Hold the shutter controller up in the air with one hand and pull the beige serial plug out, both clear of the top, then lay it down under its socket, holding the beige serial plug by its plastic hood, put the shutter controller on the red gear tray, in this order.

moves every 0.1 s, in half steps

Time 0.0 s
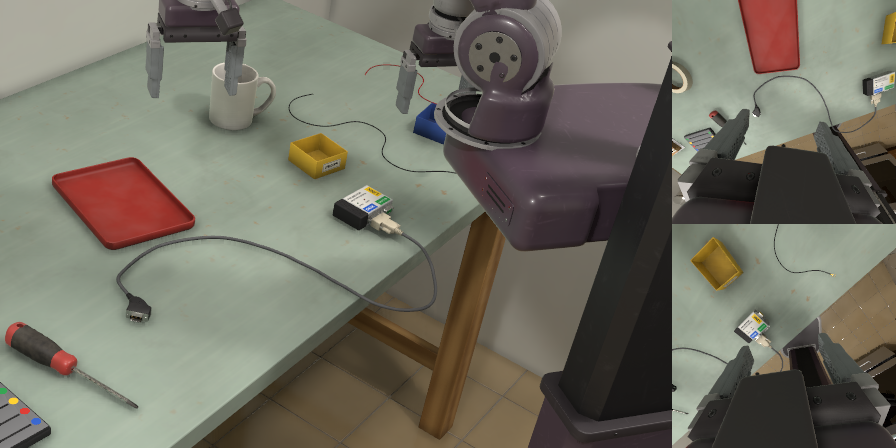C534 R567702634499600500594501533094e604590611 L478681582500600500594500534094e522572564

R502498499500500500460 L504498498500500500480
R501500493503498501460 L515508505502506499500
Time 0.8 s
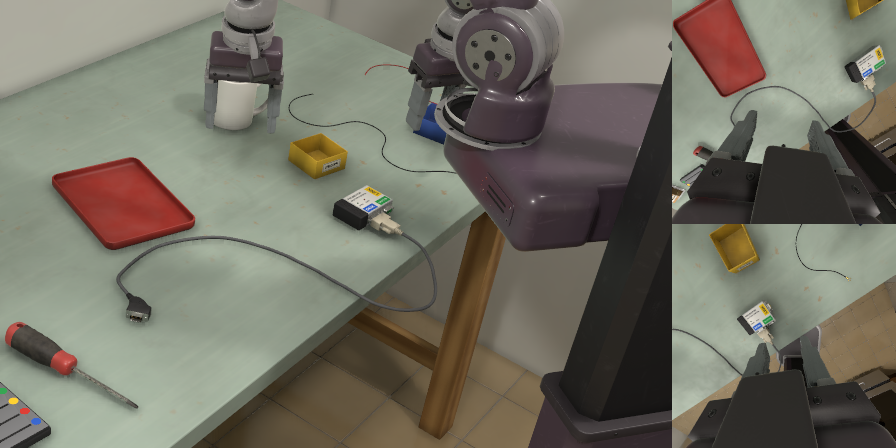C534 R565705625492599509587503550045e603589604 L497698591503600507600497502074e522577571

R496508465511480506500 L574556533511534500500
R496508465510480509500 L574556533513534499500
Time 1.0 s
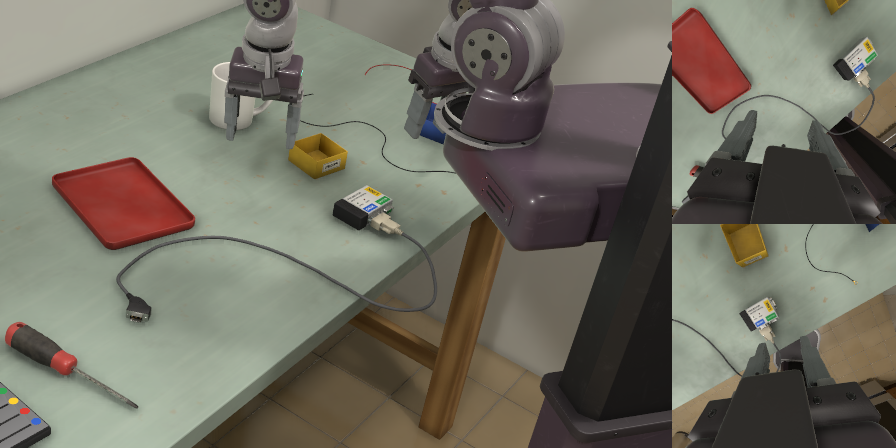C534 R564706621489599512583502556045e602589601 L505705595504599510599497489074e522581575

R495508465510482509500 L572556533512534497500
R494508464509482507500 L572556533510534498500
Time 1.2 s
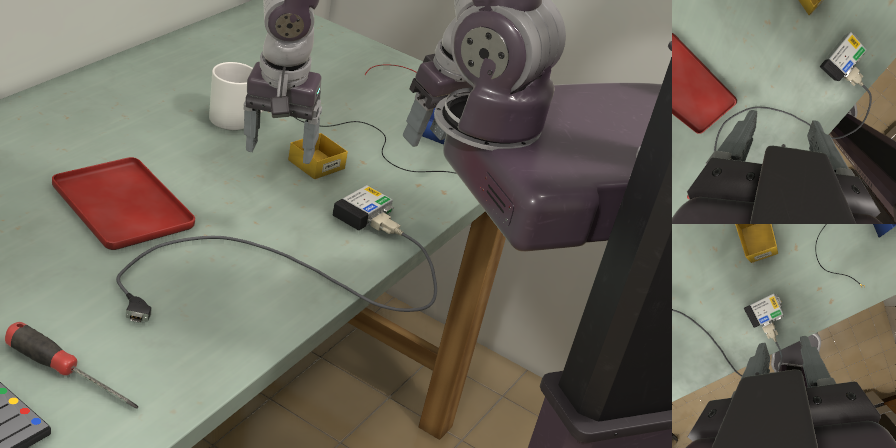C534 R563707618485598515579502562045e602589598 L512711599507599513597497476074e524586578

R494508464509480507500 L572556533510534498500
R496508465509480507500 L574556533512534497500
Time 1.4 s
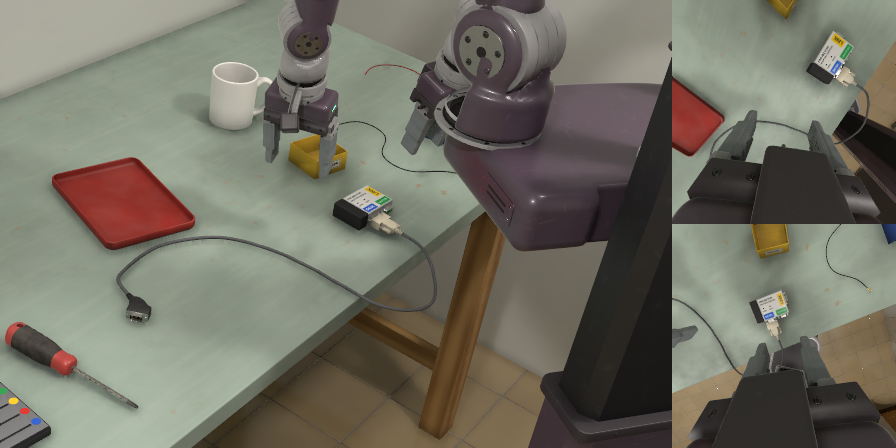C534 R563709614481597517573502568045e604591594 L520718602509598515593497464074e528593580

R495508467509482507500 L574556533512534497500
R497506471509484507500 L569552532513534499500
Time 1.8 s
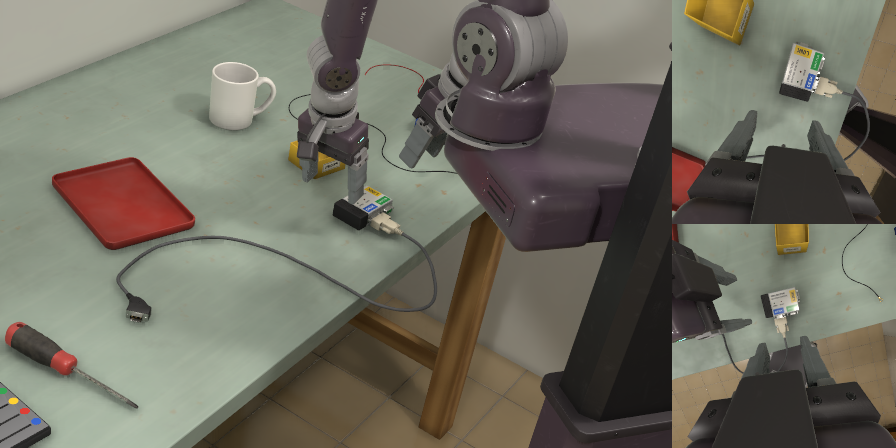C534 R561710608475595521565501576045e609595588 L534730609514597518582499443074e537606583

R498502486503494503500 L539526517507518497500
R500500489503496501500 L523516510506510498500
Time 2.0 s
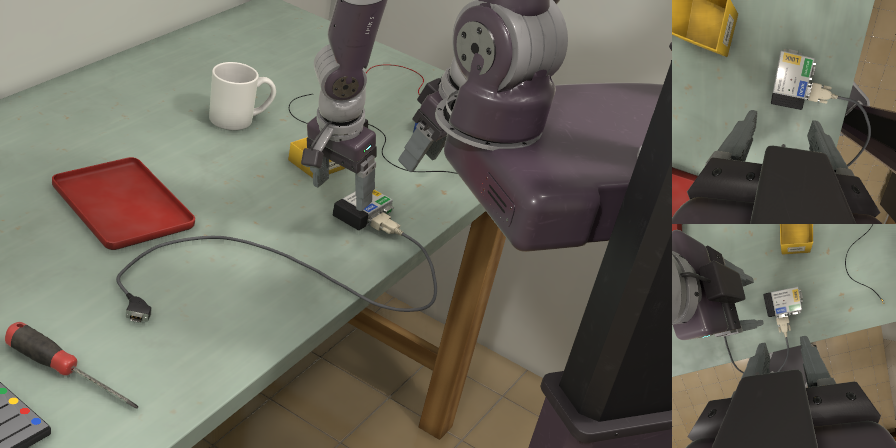C534 R561710607474594521564500577045e611596586 L537732610516597519579499438074e540609583

L510506504
R503500497501498502500
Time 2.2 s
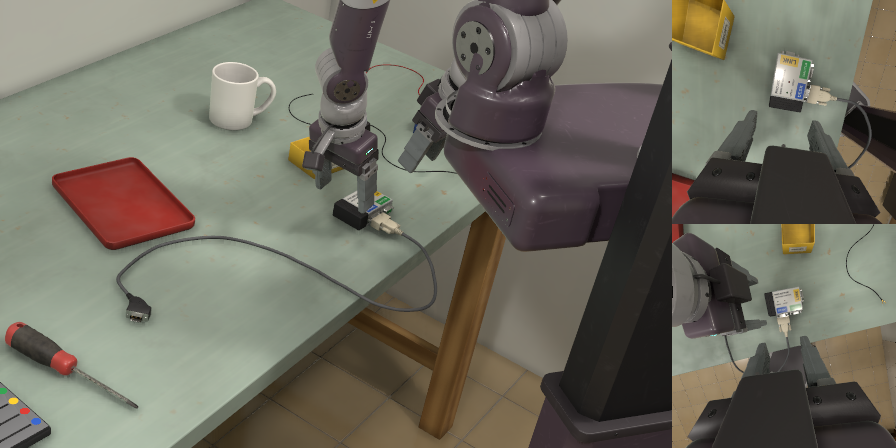C534 R561710606474594522563500577045e611597586 L538733611516597520578500438074e540611583

hold
R502498499
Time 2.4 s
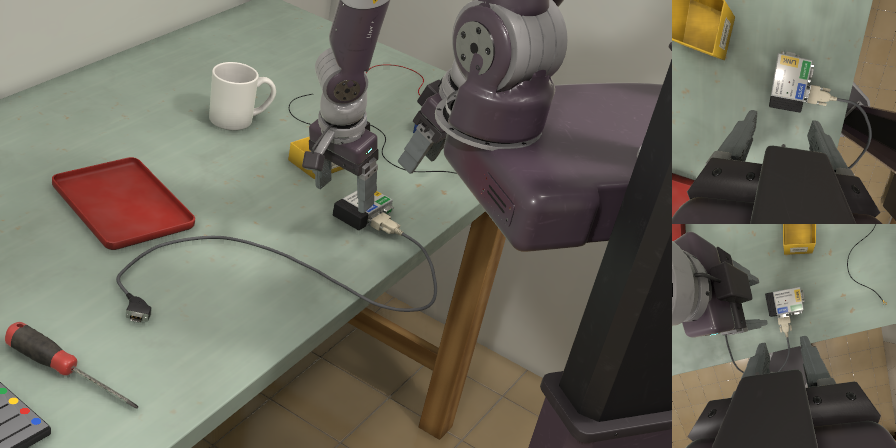C534 R561711606473594522563500578045e612597586 L538733611516597520578500438074e541611583

L503498501
hold
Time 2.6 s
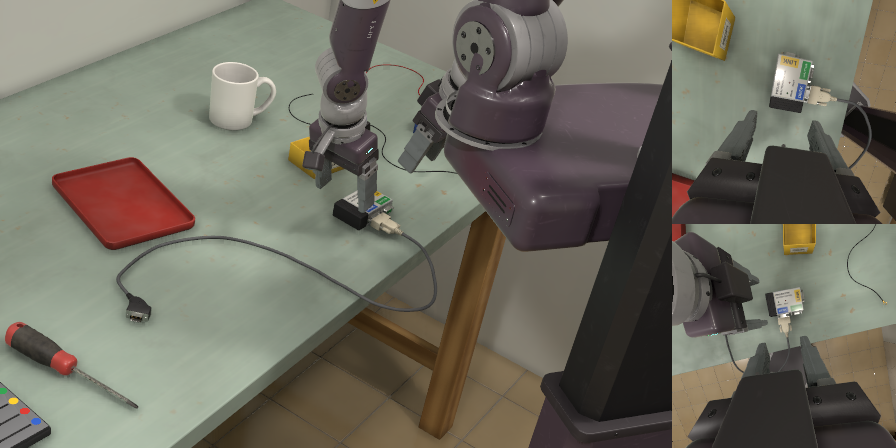C534 R561711606473594522563500578045e612597586 L538733611516597520579500438074e541611583

hold
L504498498501502502500
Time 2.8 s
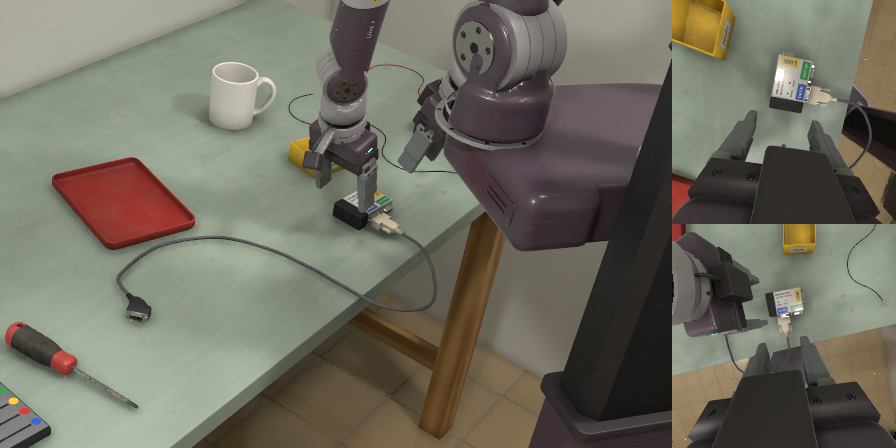C534 R561711606473594522563500578045e612597586 L538733611516597520578500438074e541611583

R506498498 L504496498
L504496498500500500500
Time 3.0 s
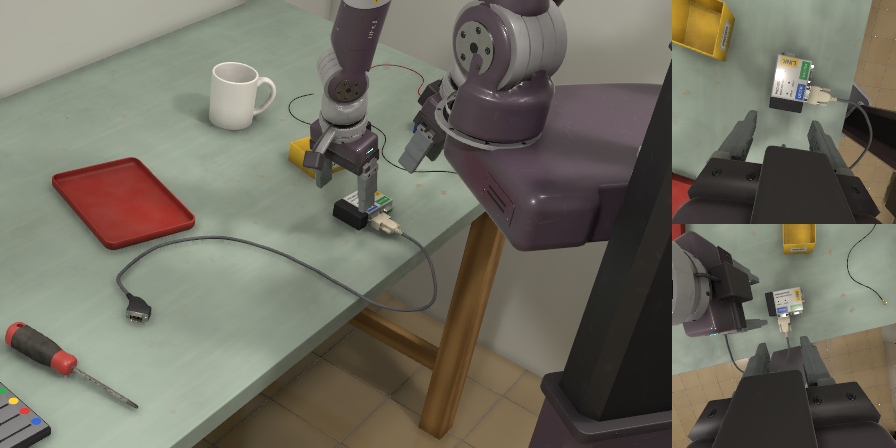C534 R561711606473594522563500578045e612597586 L538733611516597520578500437074e541610583

hold
hold
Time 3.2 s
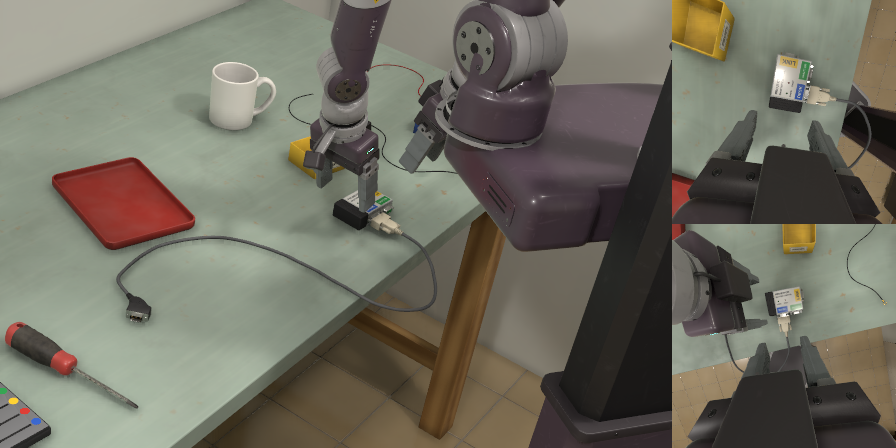C534 R561711606473594522563500578045e612597586 L538733611516597520578500438074e541610583

R502498499 L504500498
L507516501
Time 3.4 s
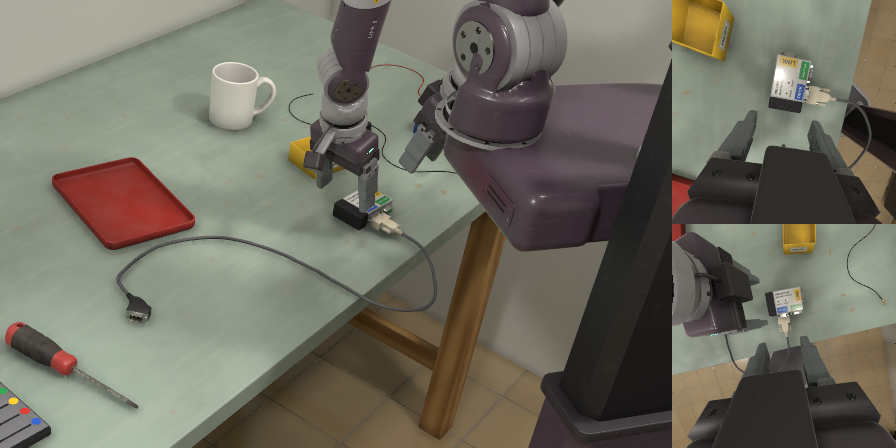C534 R561710606473594522563500578045e612597586 L538733611516597520578500438074e541611583

L509534507
L512546508
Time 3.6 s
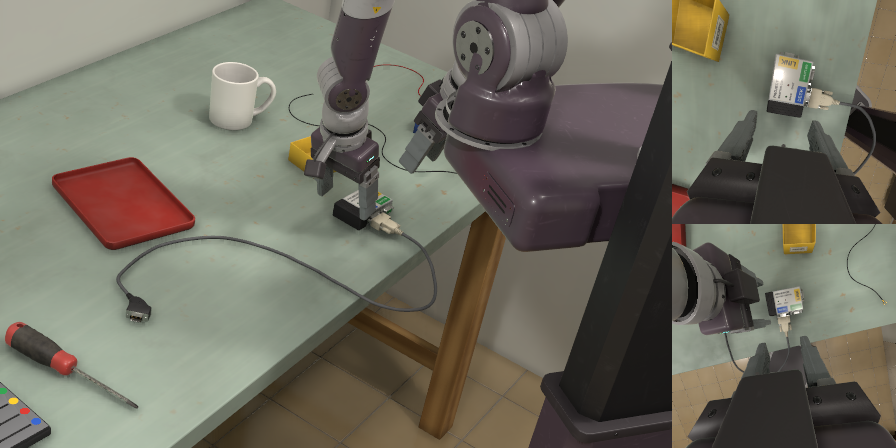C534 R561710606473594522563500578045e612597586 L539738612516597520578500438074e541614584

L510544509
L509538507
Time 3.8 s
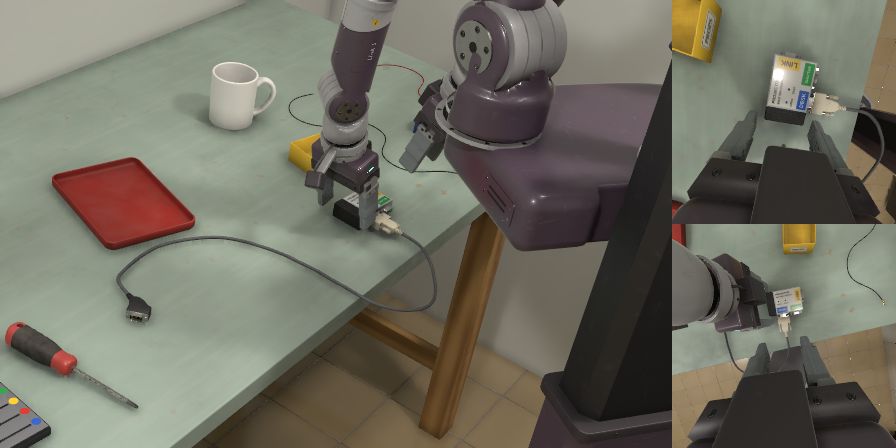C534 R561710606473594522563500578045e612597586 L540743613517597520578499438074e542619585

L509530505
L507518501
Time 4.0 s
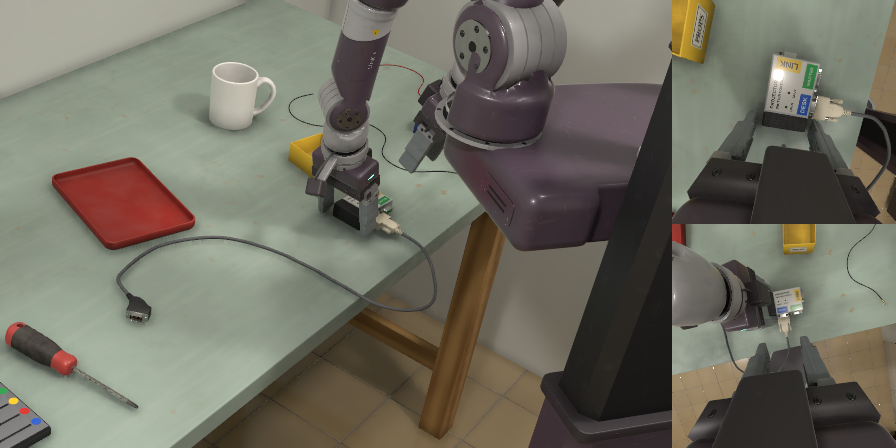C534 R561710606473594522563500578045e612597586 L541746613517597520578499438074e542623585

hold
L502498499
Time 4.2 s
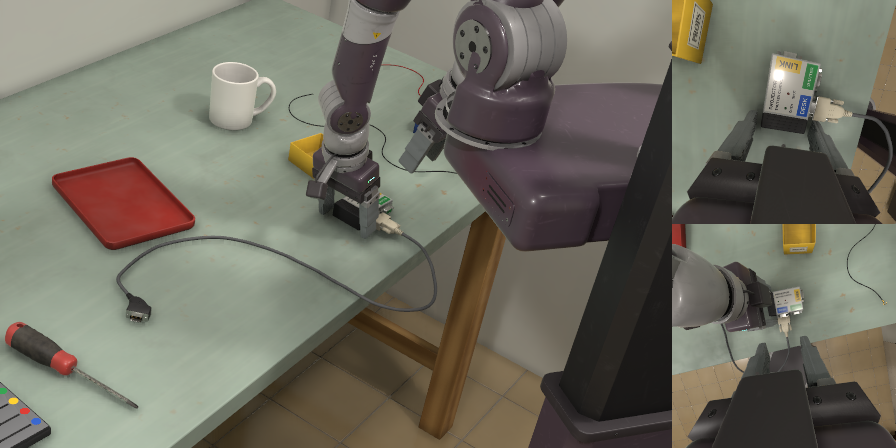C534 R561710606473594522563500578045e612597586 L541746613516597520578500438074e542624585

hold
hold
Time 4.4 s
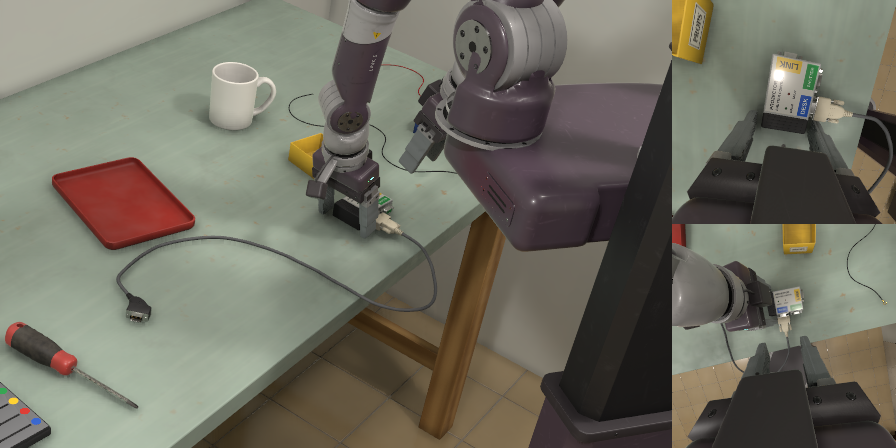C534 R561710606473594522563500578045e612597586 L540746614516597520578500438074e542624585

L502498499500500500460
L502498499500500500460
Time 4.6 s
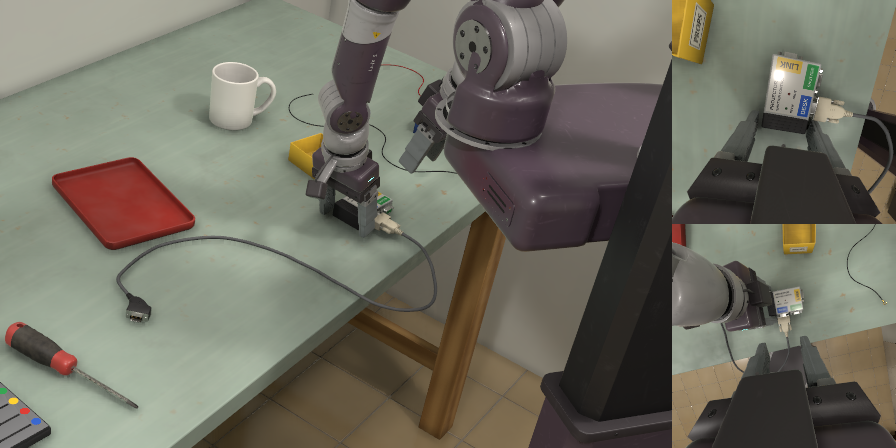C534 R561710606473594522563500578045e612597586 L540746614516597520578500438056e542624585

L502498499500500500460
L504498498500500500490
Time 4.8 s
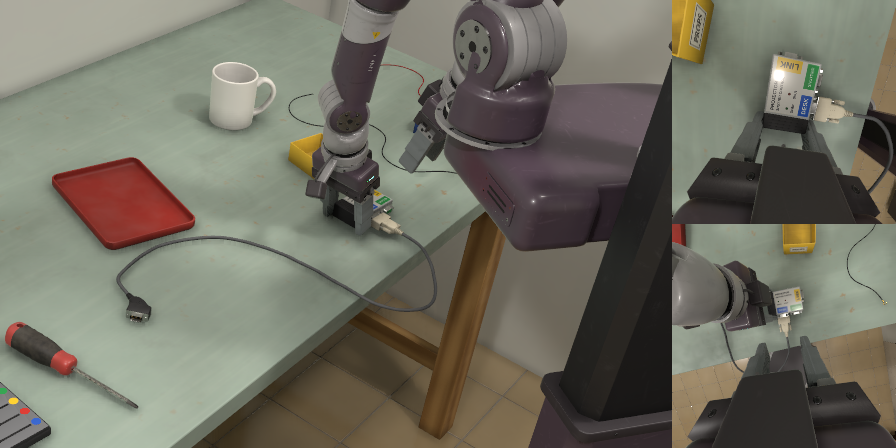C534 R561710606473594522563500578045e612597586 L540746614516597520578500438055e542624585

L502494499500500500490
L499470503500500500490
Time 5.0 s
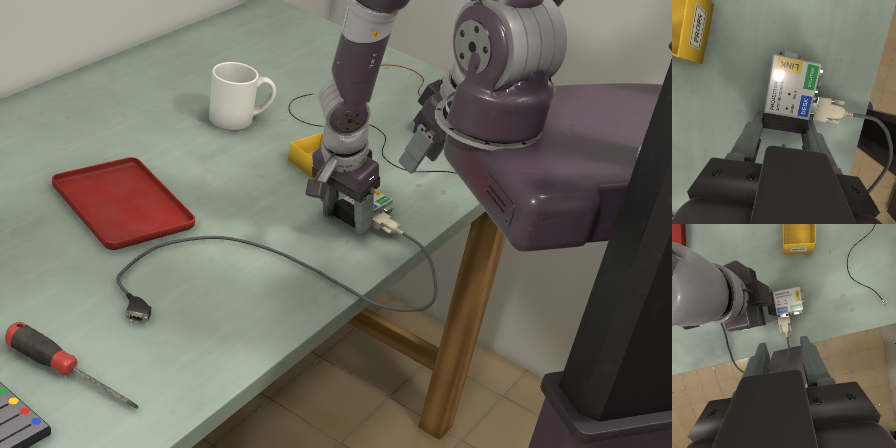C534 R561711606473594522563500578045e612597586 L540745614516597520578500438055e542624586

L494442507
L490426508
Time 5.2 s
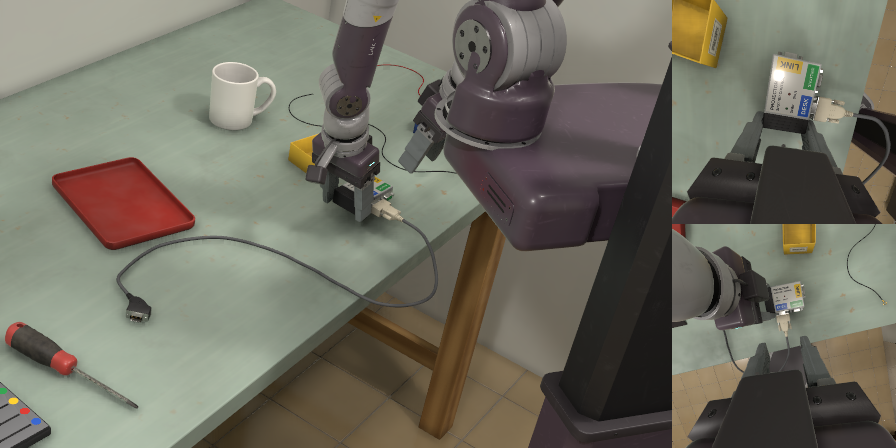C534 R561711606473594522563500578045e612597586 L539738615516597520578500438055e542618585

L490422508
L492436507
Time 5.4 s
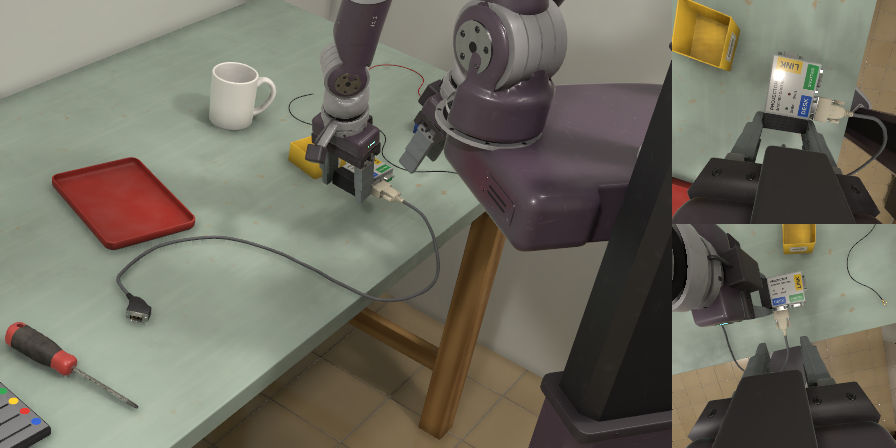C534 R561710606473594522563500578045e612597586 L538730616516597521578500438055e542611585

L496454506
L497474503e492476507
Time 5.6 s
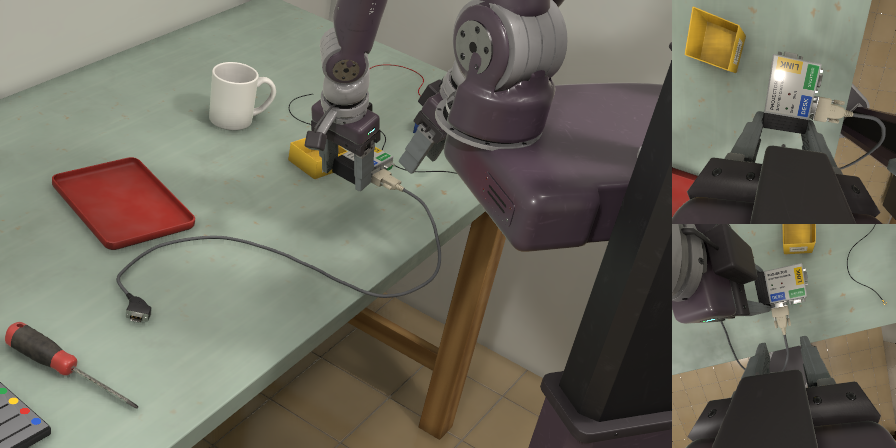C534 R561710606473594522563500578045e612597586 L537727616516597520578500438055e541606585

Le493490509
hold
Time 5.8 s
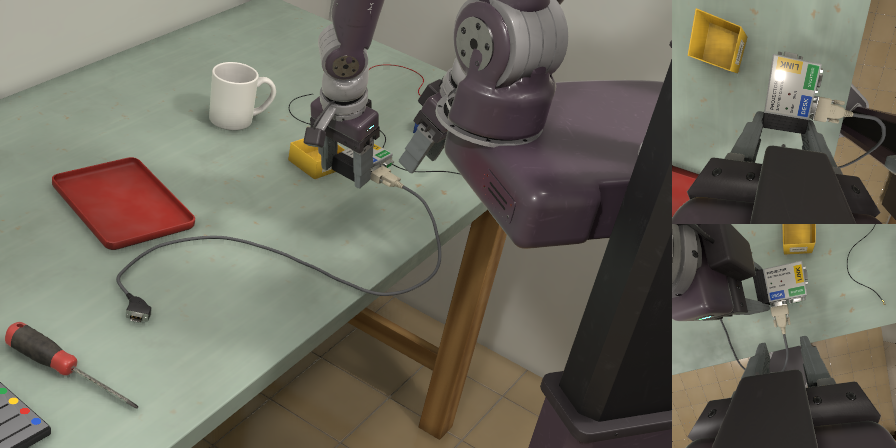C534 R561710606473594522563500578045e612597586 L537726616516597520578500438055e540605586

hold
hold
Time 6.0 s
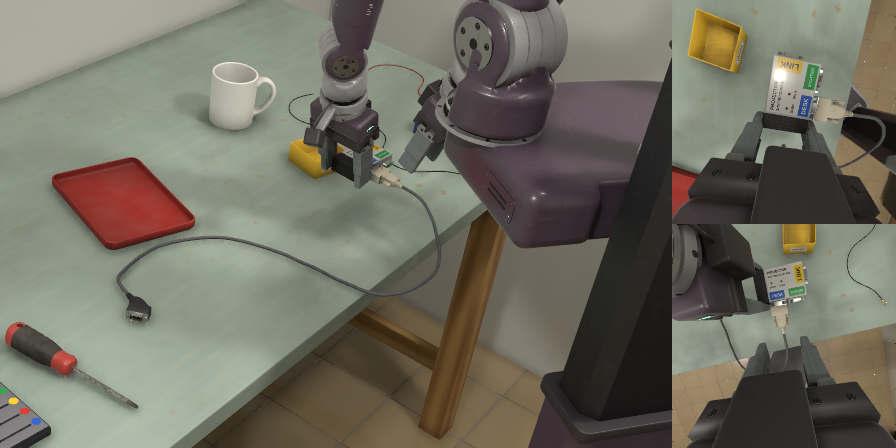C534 R561711606473594522563500578045e612597586 L537726616516597520578500438055e540605586

hold
L504496498
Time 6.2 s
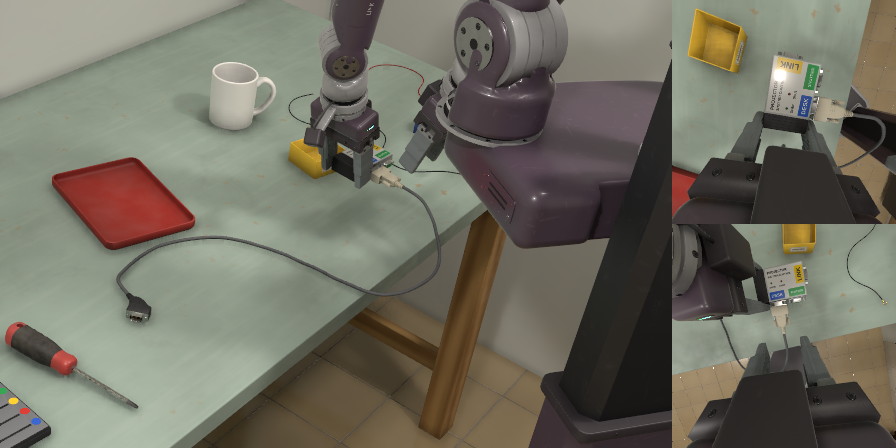C534 R561710606473594522563500578045e612597586 L537726616516597520578500438055e541605586

R495504504
R484516513
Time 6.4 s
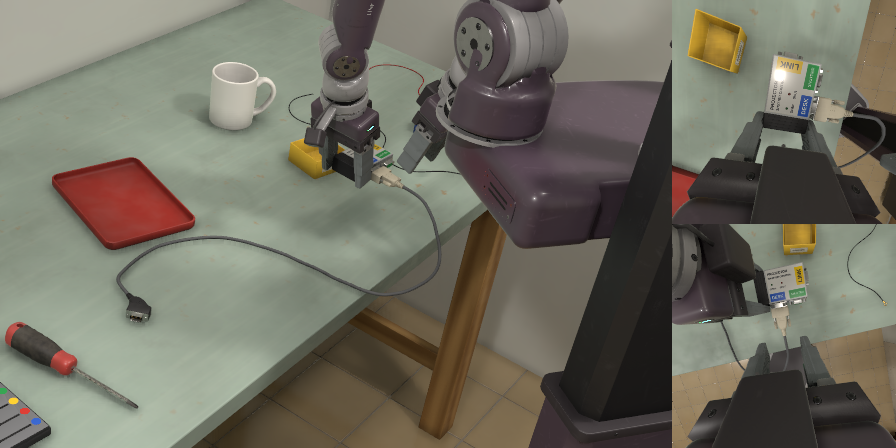C534 R560711607473594522563500578045e611597586 L537726616516597520578500438055e541605586

R476528521
R473532524
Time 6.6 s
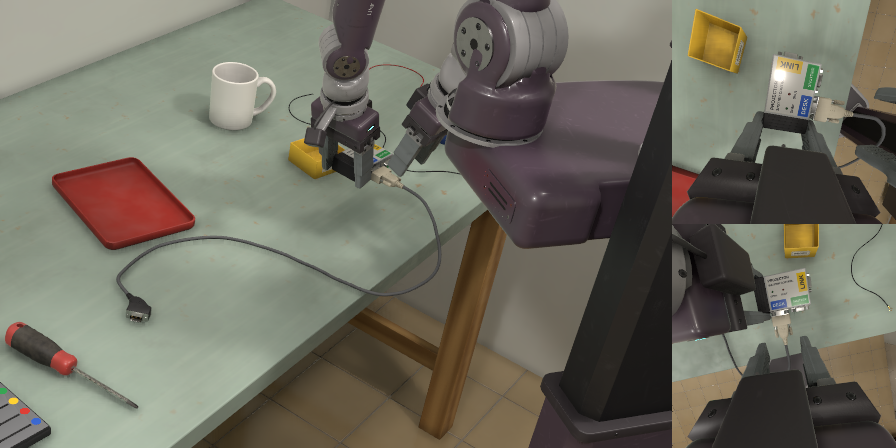C534 R557715610474594521563500578045e608600588 L537726616516597520578500438055e541605586

R474532521
R480534515
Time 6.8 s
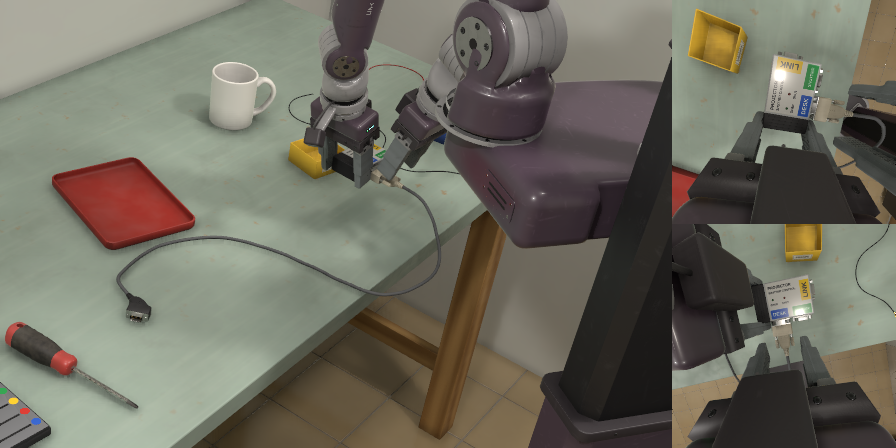C534 R554719612474594521563500578045e605604590 L537726616516597520578500438055e541605586

R487534510
R490530508 L504496498
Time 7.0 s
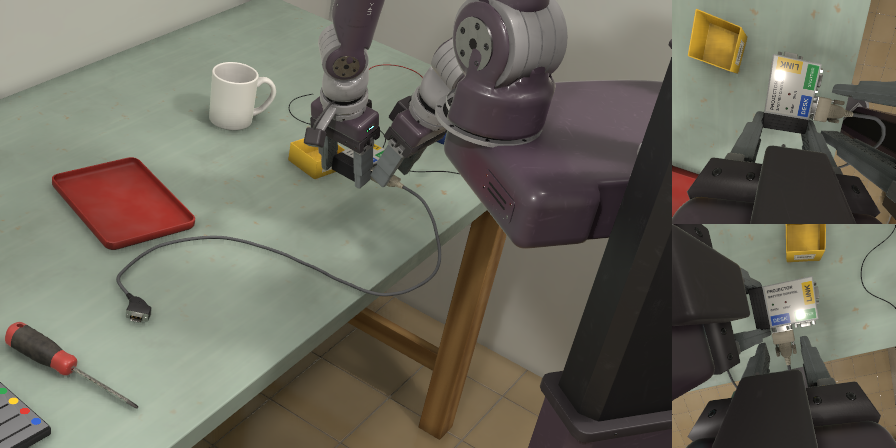C534 R553723613474594522563500578045e603608590 L537726616516597520578500438055e541605586

R494522507
hold
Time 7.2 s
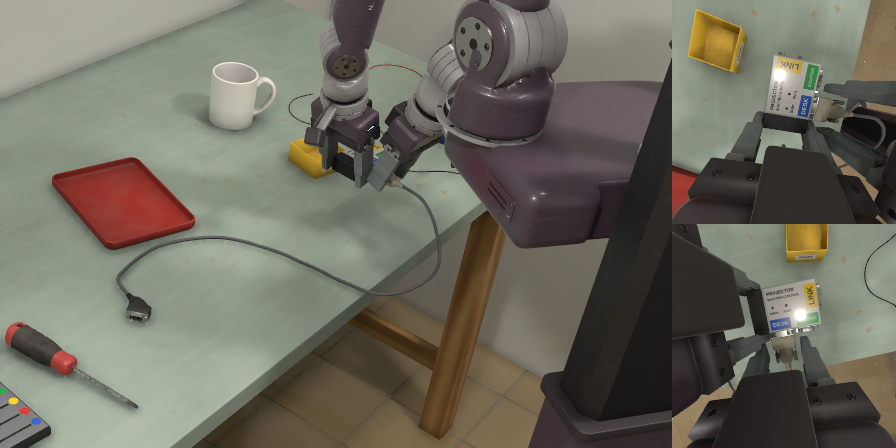C534 R552725614474594522563500578045e602611591 L537726616516597520578500438055e541605586

hold
hold
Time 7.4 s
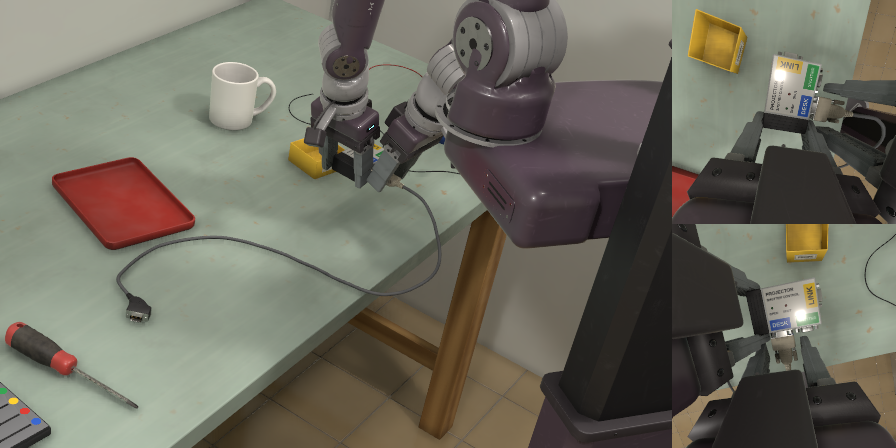C534 R552725614473594522563500578045e602611591 L537726616516597520578500438055e541605586

hold
R501498497500500500460
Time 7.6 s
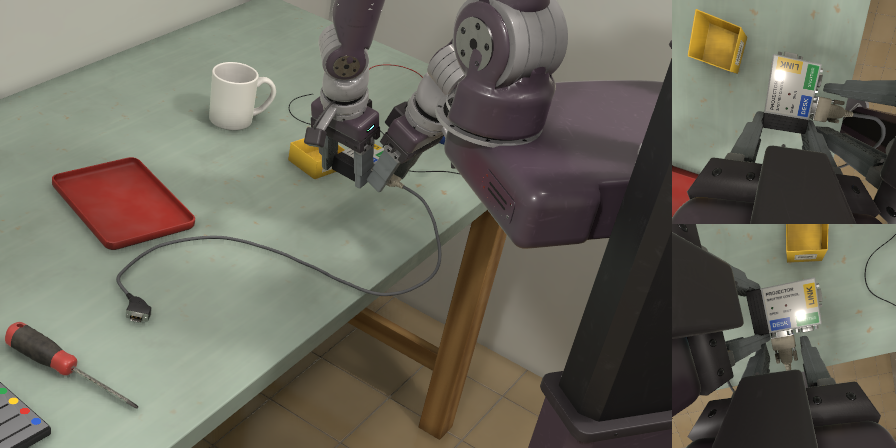C534 R552725614473594522563500578045e602611591 L537726616516597520578500438055e541605586

R502498499500500500460
R504498498500500500460
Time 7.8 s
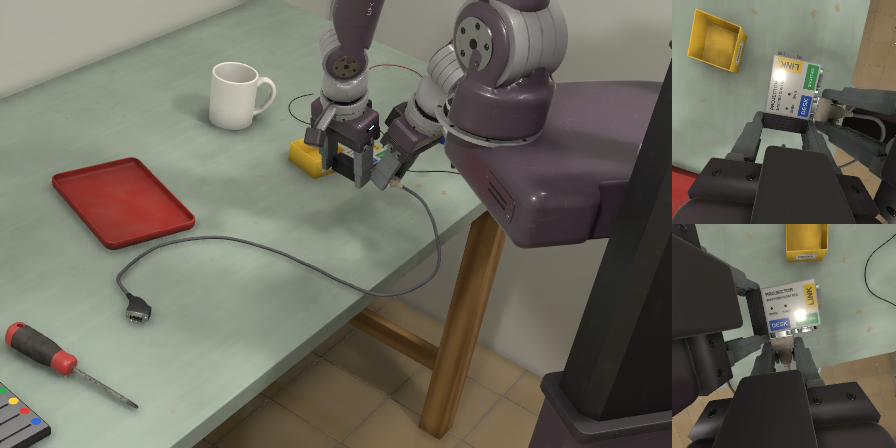C534 R552725614473594522563500578030e602611591 L537726616516597520578500438055e541605586

R501498497499500503490
R503498497499500503490
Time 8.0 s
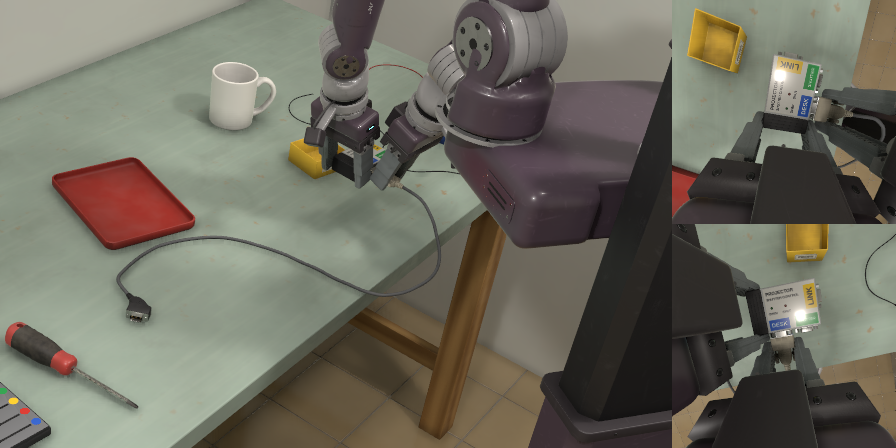C534 R552725614473594521563501578030e602611591 L537726616516597520578500438055e541605586

R505498496500500500490
R508498493
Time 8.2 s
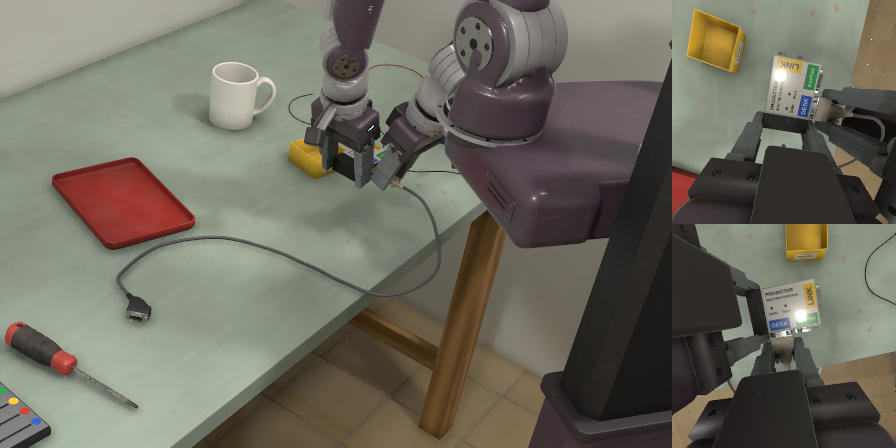C534 R552725613473594522563500577030e602611591 L537726616517597520578499437055e541605586

R513498488
R520498485
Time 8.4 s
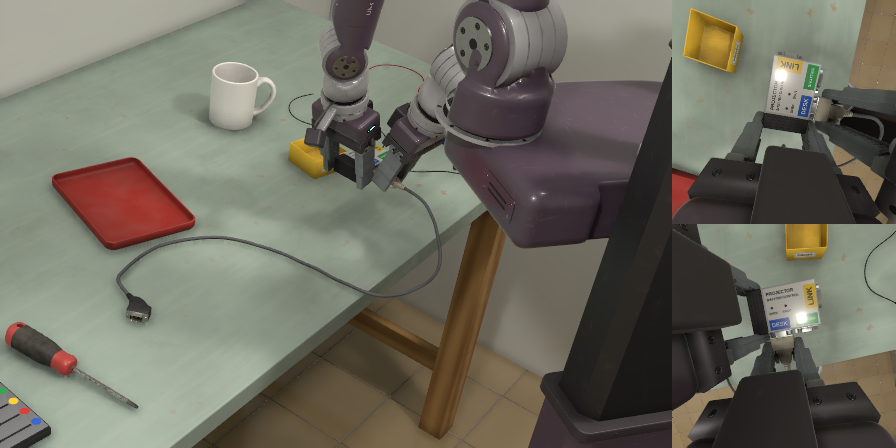C534 R553725613473594522563500577030e603611590 L538726615518597519577498437055e540604586

R525498481
R530504477
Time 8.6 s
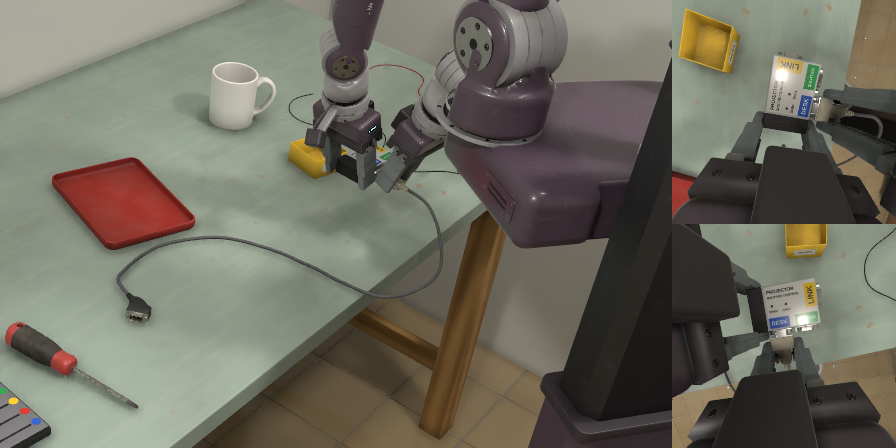C534 R554725611472593522563501577030e605611589 L538726615518597519577498436055e540604586

R530522477
R515542490497500497500
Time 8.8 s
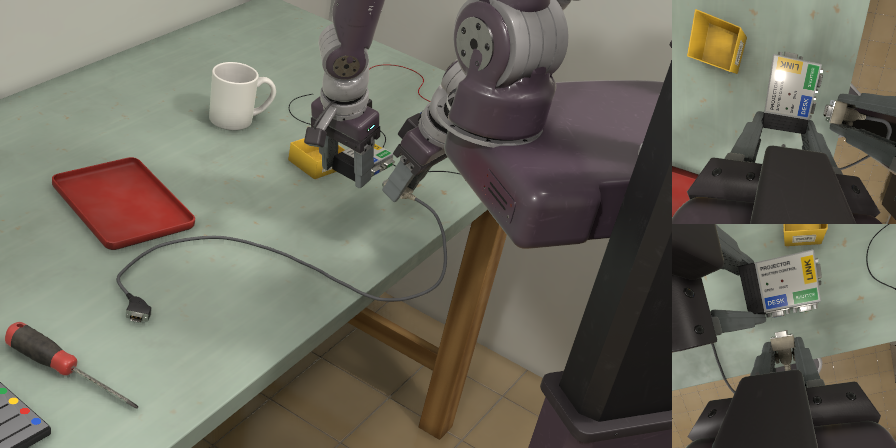C534 R557728609473594521563500577030e607613588 L537726616516597520578500438055e541605586

R503566501
R492576507498500496500
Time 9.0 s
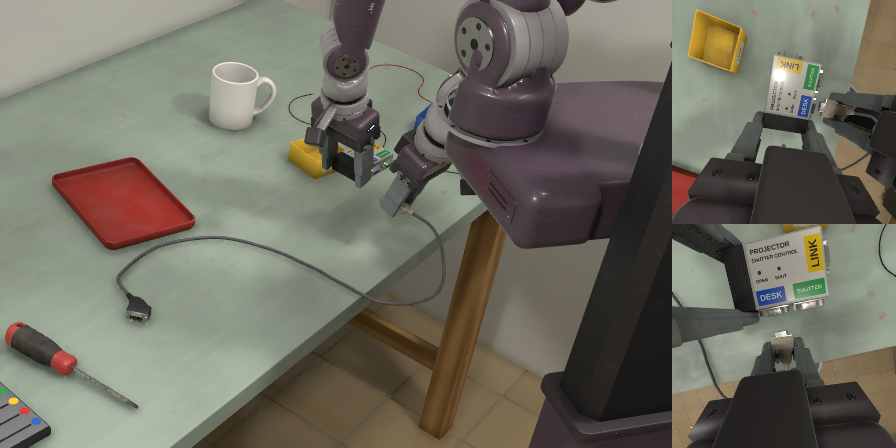C534 R557736610475595520563500578030e604618589 L537726616516597520578500438055e541605586

R492568507498500496500
R494546507497500499500
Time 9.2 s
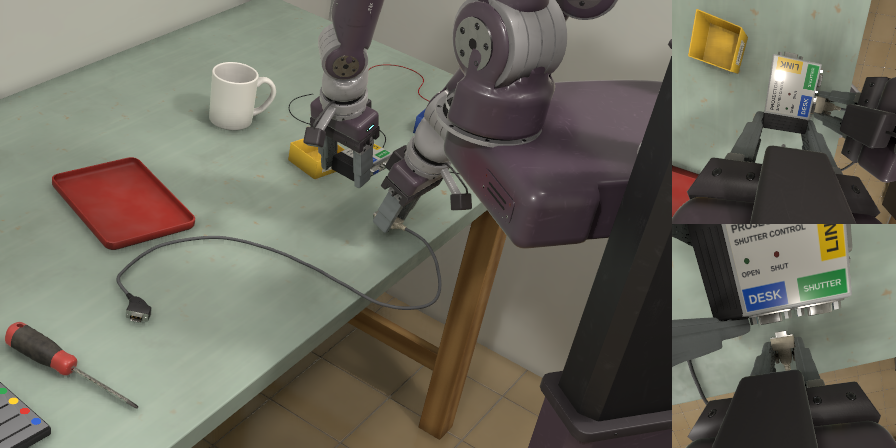C534 R556743611477595519563500578030e601626590 L537726616516597520578500438055e541605586

R499526503
R503512501500500500500
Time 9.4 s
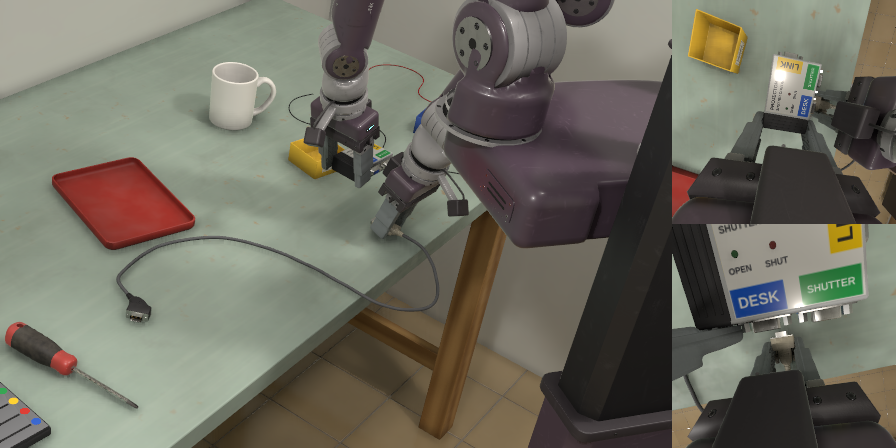C534 R556746611477595519563500578030e600629591 L537726616516597520578500438055e541605586

hold
hold
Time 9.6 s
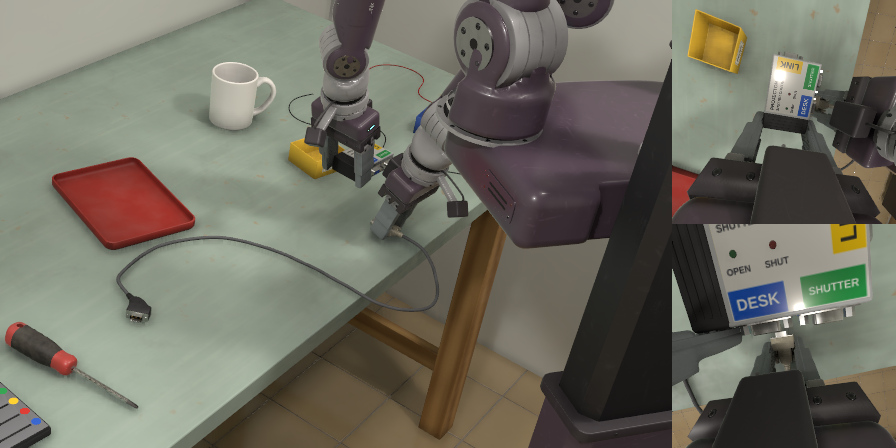C534 R555746611477595519563500578030e600629591 L537726616516597520578500438055e541605586

hold
R502498499500500500520
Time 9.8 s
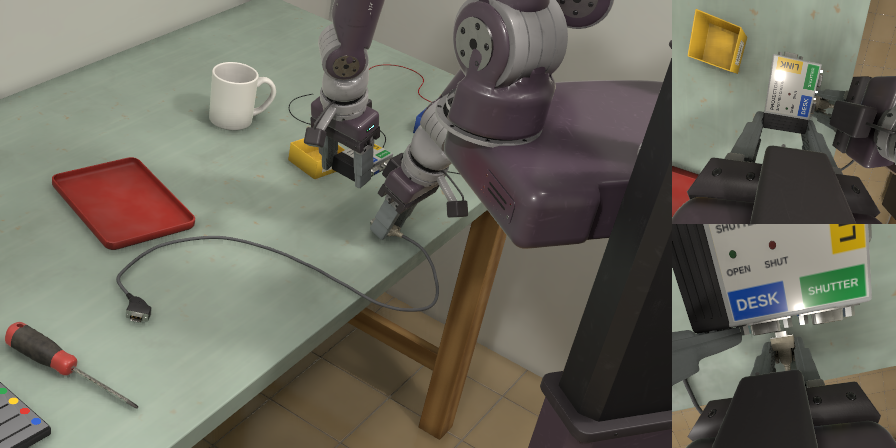C534 R555746611477595519563500578030e600629591 L537726616516597520578500438055e541605586

hold
hold
